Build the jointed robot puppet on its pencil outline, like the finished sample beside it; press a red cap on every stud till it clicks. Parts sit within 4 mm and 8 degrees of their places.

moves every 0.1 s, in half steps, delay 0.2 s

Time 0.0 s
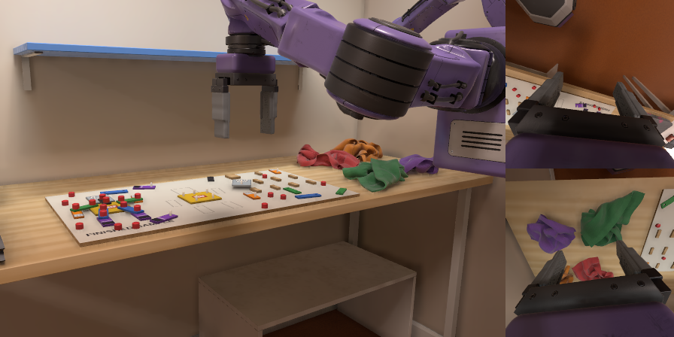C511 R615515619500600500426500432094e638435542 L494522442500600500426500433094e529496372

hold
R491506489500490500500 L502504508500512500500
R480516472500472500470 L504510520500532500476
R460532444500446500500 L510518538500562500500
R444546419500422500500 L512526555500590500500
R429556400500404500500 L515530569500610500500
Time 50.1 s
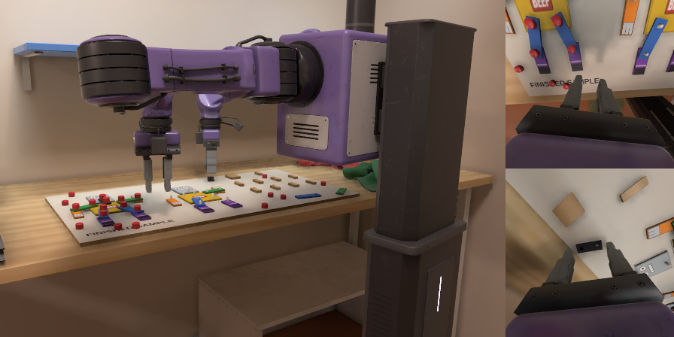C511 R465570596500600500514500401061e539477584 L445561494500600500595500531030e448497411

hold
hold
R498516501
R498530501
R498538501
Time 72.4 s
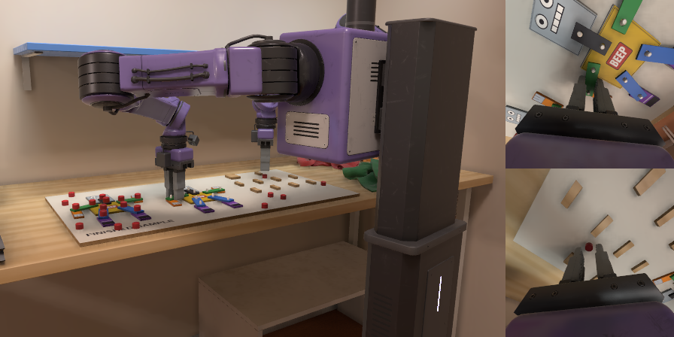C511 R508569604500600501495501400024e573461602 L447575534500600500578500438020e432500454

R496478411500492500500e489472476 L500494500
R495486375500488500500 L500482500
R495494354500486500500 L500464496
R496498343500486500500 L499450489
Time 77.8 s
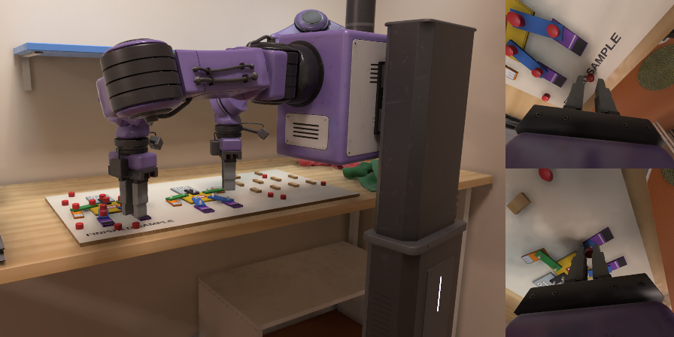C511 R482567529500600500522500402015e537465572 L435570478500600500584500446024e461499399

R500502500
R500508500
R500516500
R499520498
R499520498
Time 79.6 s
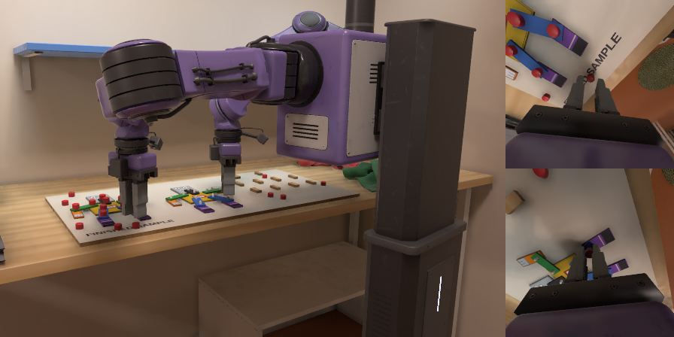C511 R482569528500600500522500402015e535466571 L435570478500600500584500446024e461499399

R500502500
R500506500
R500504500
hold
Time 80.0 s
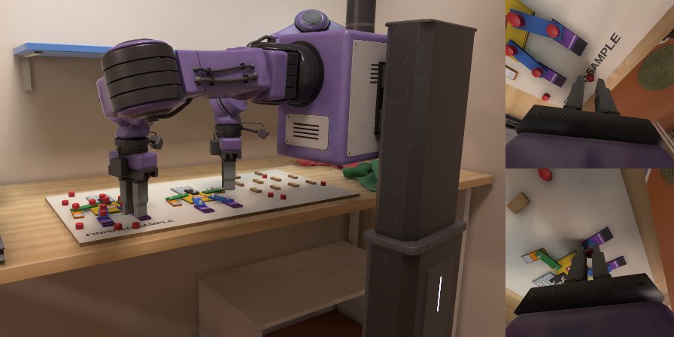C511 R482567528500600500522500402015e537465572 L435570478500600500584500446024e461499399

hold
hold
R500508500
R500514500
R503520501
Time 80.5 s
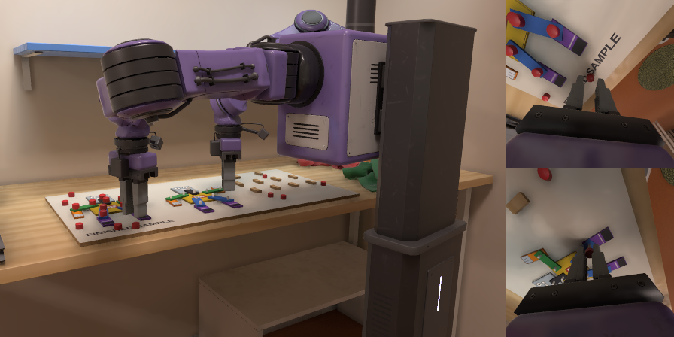C511 R482568528500600500522500402015e536465572 L435570478500600500584500446024e461499399

R500520500
R500520500
R500518500
R501516502
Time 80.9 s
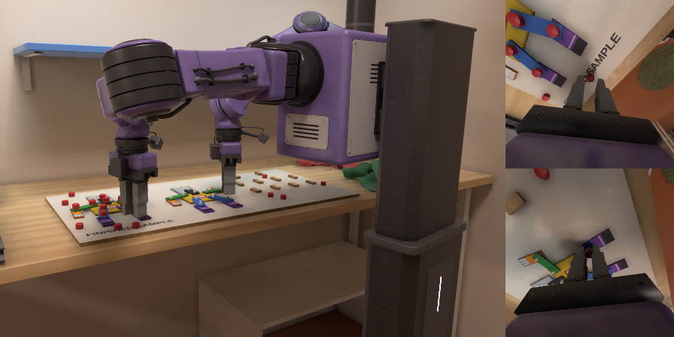C511 R482570528500600500522500402015e536467572 L435570478500600500584500446024e461499399

R501512502
hold
hold
hold
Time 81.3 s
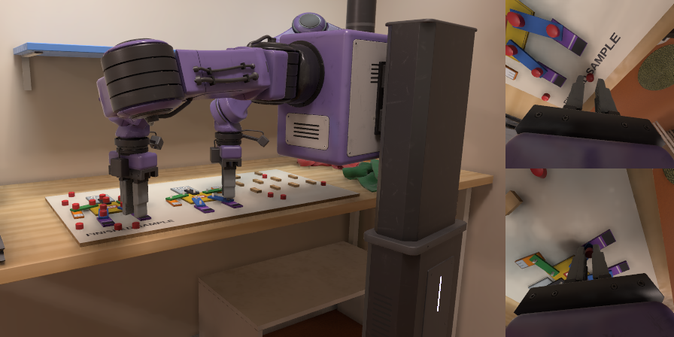C511 R482572528499600500522500402015e535467571 L436569478500600500584500446024e461499399

R501500502
R501486502
R501470502
R500460500e511484508
hold
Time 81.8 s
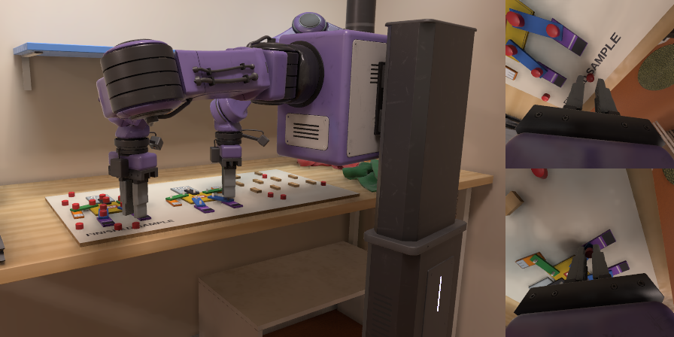C511 R482571529500600500522500402015e535467571 L435570478500600500584500446024e461499399

R502490499
R500504500
hold
hold
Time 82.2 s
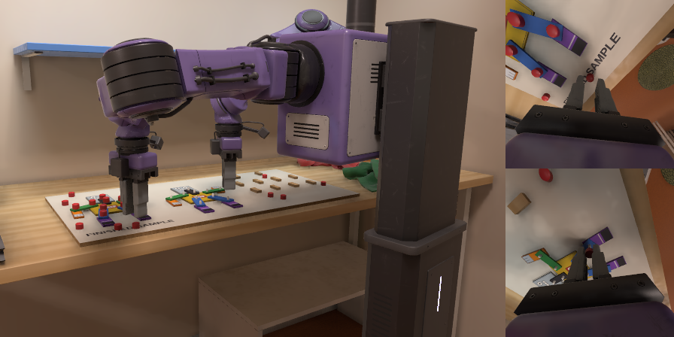C511 R482567528500600500522500402015e537465572 L436570478500600500584500446024e461499399

hold
hold
R500510500
R497518499
R497524499
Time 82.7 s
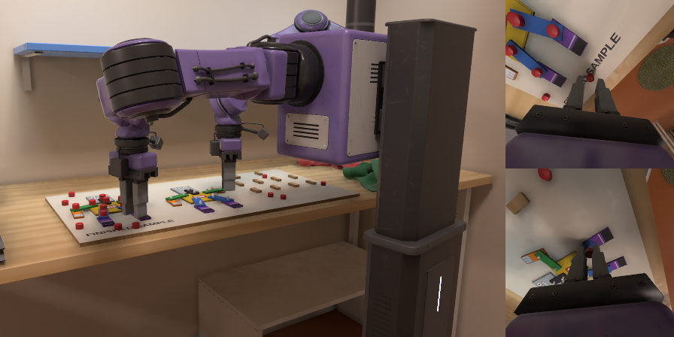C511 R482568529500600500522500402015e536465572 L436570478500600500584500446024e461499399

R497522499
R498520501
R499518503
R501516502
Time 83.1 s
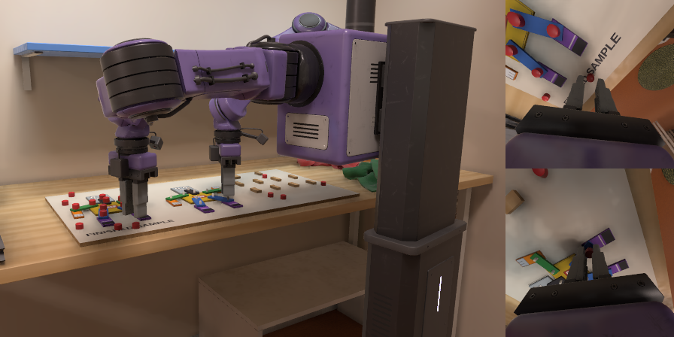C511 R482571528500600500522500402015e535467572 L435570478500600500584500446024e461499399

R500512500
hold
hold
R502504499500500500510 L501514502
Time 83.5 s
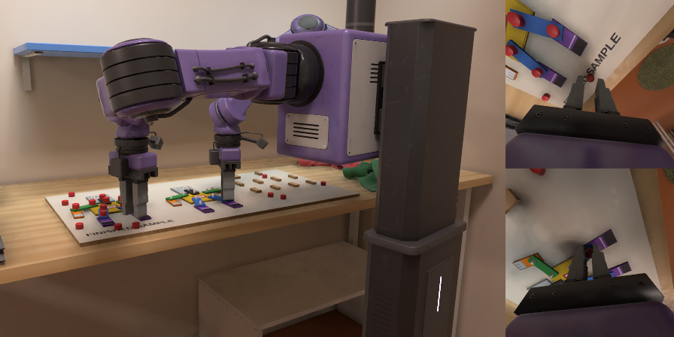C511 R482573529500600500522500402015e534468571 L436570478500600500584500446024e461499399

R502504499500500500509 L503528501
L503534501
R500500500 L503530501
R500492500 L500520500
R500480500 L500512500
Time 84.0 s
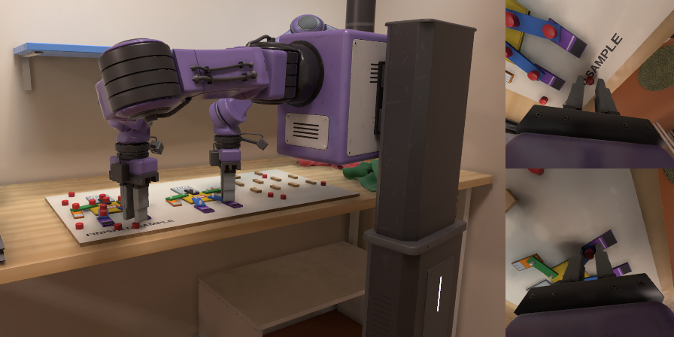C511 R482574528500600500522500402024e534469571 L436573478500600500584500446024e460499400

R503464501
R511452503 L500502500501500502476
R525456509e527470520
R545470516
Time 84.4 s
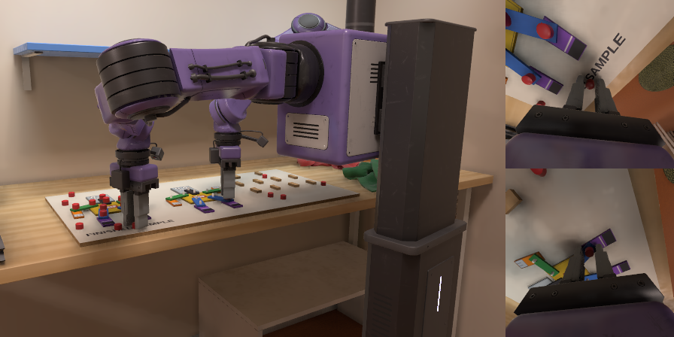C511 R482571528500600500522500402024e535467571 L436576478500600500584500446024e459499400

R574484523 L501498502500500500500
R598494533
R614498538499502498500e562454539
R621500538e565458540
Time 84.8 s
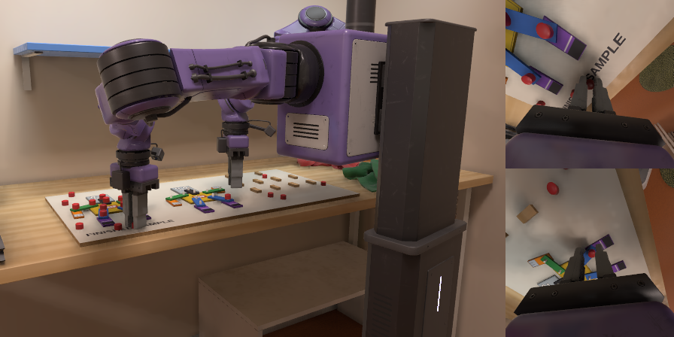C511 R488566531499600500522500402024e540461575 L436576478499600500584501446015e460499400

R616502537e563464536 L502490499
R604506532e556470526 L500480500
R581510524e540480519 L504464503
R557512517e525490512 L507452508
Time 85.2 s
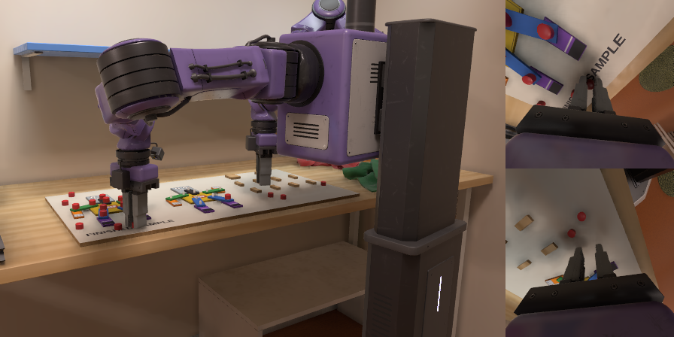C511 R507565537499600500521500402024e551454581 L436575478500600500584500446015e459499400

R533516509e506498503 L518450524
R515518506e496504500 L534458545
R505516502e492506498 L556474577
Re492506498 L577486603
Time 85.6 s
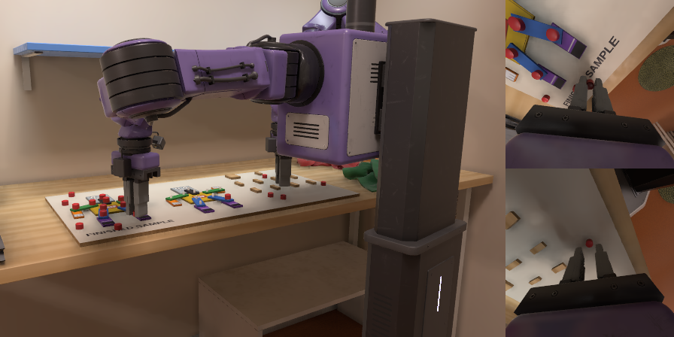C511 R518567540500600500521500402024e556451584 L437569479499600500584501446015e460499400

L593494623
L598498629
L595500623e410488648
L587500612e430494646
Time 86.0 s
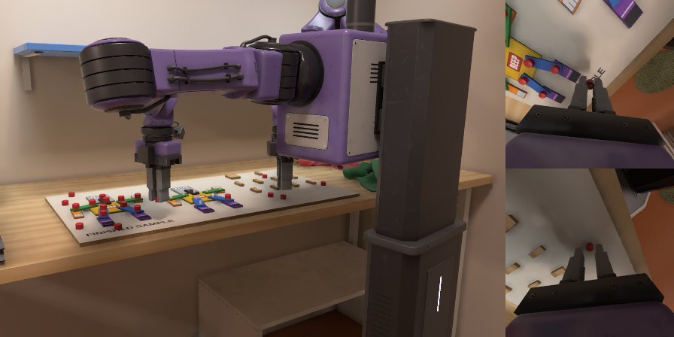C511 R519569540500600500521500402024e555452583 L448565494499600500584500446015e448498411

R500500500 L570500589e452500620
L551500563e470500587
R500500500 L529506536e489504550
L513512516
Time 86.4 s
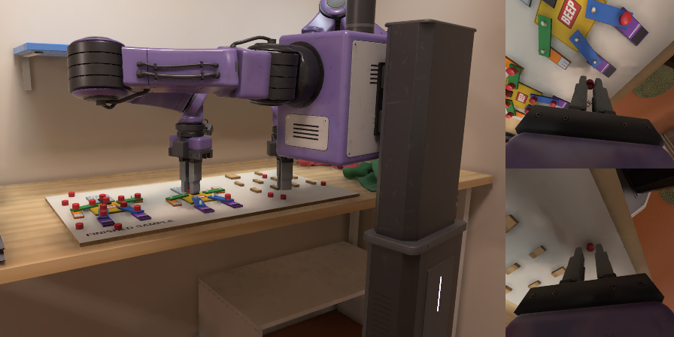C511 R519569540500600500521500402024e555452583 L462565513499600499584500446015e435496435

L503514505
hold
hold
hold
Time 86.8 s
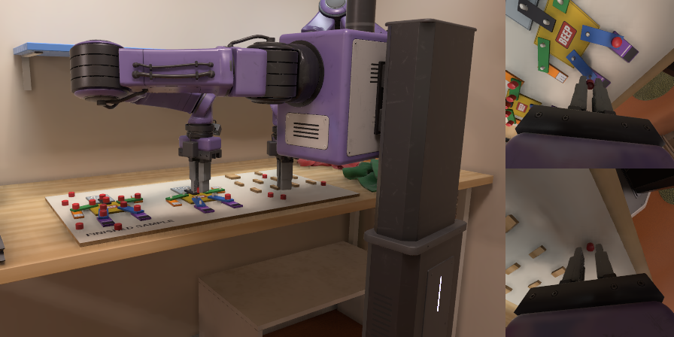C511 R519569540500600500521500402024e555452584 L466566517500600500584500446015e433497442

hold
L502508499
L503518501
L503522501
L501522502
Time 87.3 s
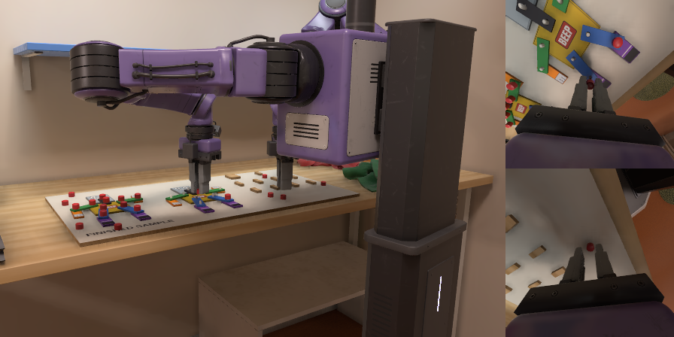C511 R519569540500600500521500402024e555452584 L465567518500600500584500446015e433497442

L500518500
L500518500
L500516500
L500514500
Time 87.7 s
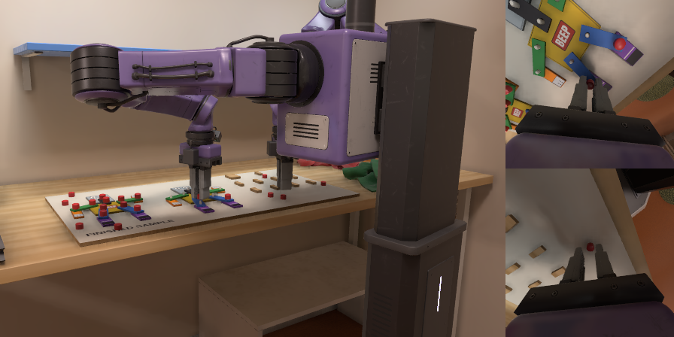C511 R519569541500600500521500402024e555452584 L466571518500600500584500446015e433498443

hold
hold
hold
R499516498 L500502500500500500510
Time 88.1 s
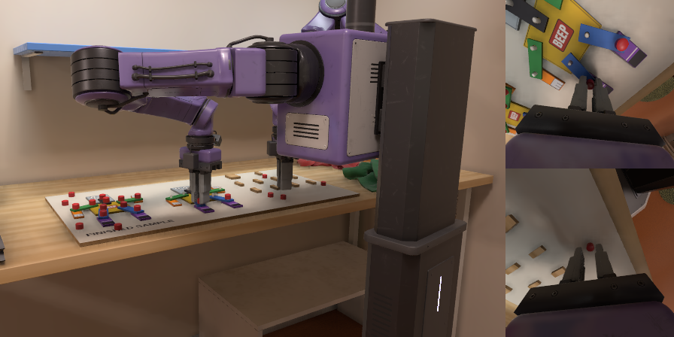C511 R519569540500600500521500402024e555452584 L466573518500600500584500446015e433499443

R497530499 L500502500500500500509
R497536499
R499532498 L500498500
R500520500 L500490500
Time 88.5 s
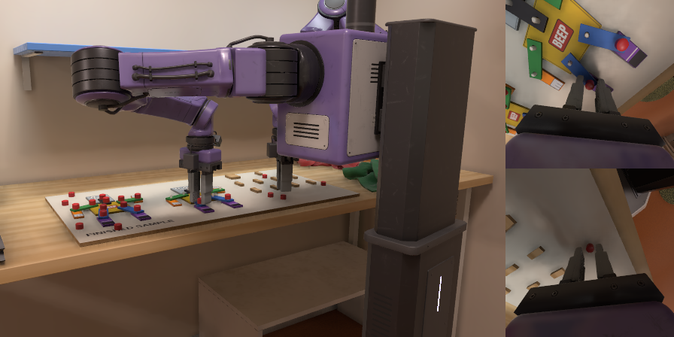C511 R518571540500600500521500402024e553453583 L466573518499600500584500446024e433499443

R502512499 L500480500
L498464496
R500502500503500501476 L493452492500498500500
L481458478500492500500
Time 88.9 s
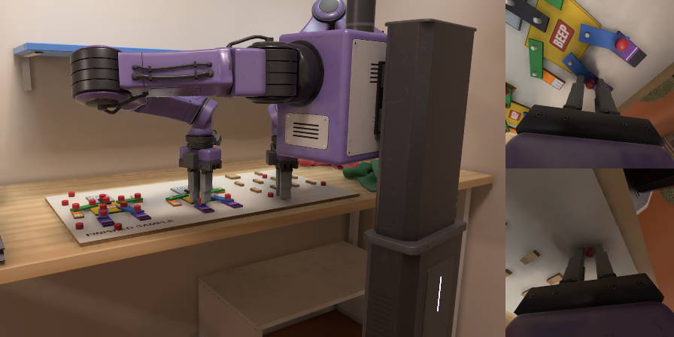C511 R518575540500600500521500402024e550455582 L466572518500600500584501446024e433498443

R500500500 L464474460500480500500
R500500500500500500500 L438490434500466500500
L417496411500452500500
L405498397500444500500
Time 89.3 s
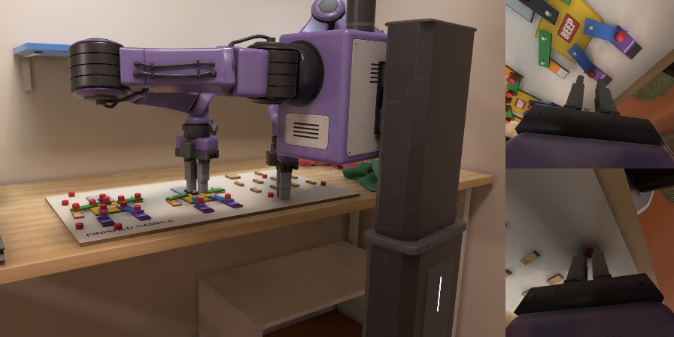C511 R518576540500600501521501402015e550454581 L463566515499600500586501450024e434496437

R500498500 L401500390499442498500
R500492500 L399500391498440501500
R500480500 L399502391498442501500
R497464499e525488512 L405504397498444501500
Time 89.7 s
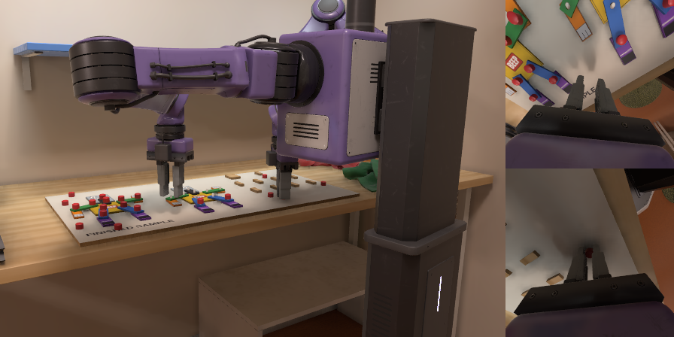C511 R518576540500600500521500402015e550455581 L449565499500600501597500476024e444497416

R490452499 L414508406498450501500e559502442
R471450498 L434510426498460501500
R448458497 L453512448498472501500
R412474494 L473516472498484501500
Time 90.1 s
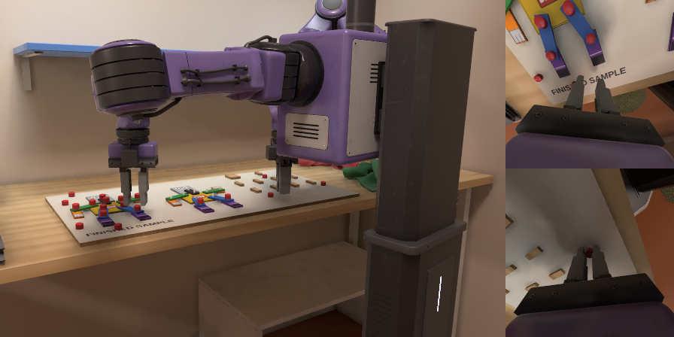C511 R518571540500600501521501402015e553453582 L433566482500600501600500508024e457499402

R380486489 L486518487
R358496487e434554479 L494516497
R348498485e431562474 L497510499
R356500488e433564470
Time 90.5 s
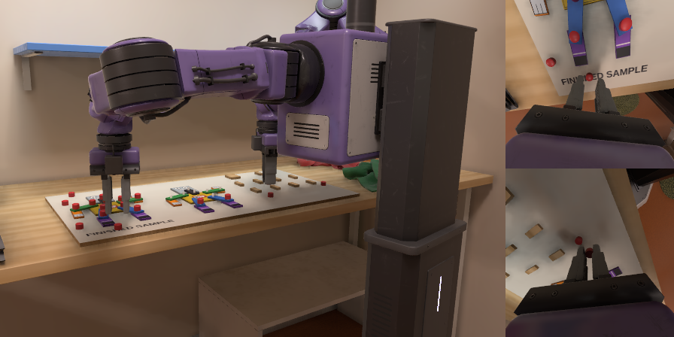C511 R506565539500600501521500402015e551454582 L427568476500600500598500521024e460499400

R371500489
R399500491
R427500492
R457506496
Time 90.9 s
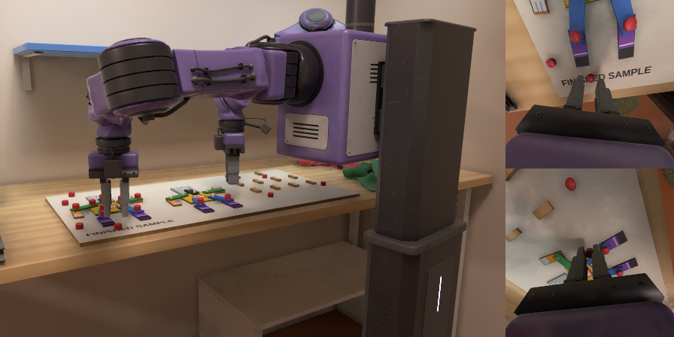C511 R482565537501600500521500402015e540465577 L427569475500600500598501521024e460499400

R480512497
R494512501
hold
R501504502
